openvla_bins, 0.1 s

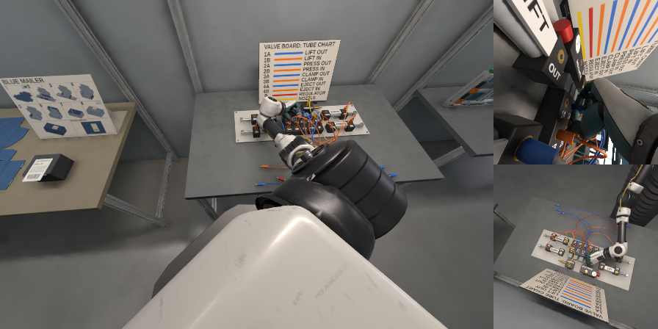R 262 -243 878, 74 49 46, 27 -84 48, 3, tips 17 34 106, 18 61 107, 7 43 69, -10 40 62, -21 41 55. Base. Head -45 60. Camera 695, 0 -49 -87

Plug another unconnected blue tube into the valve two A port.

126 127 126 128 128 128 30 128 128 128 128 128 128 128 128 129 128 128 129 128 128 128 128 128 128 128 128
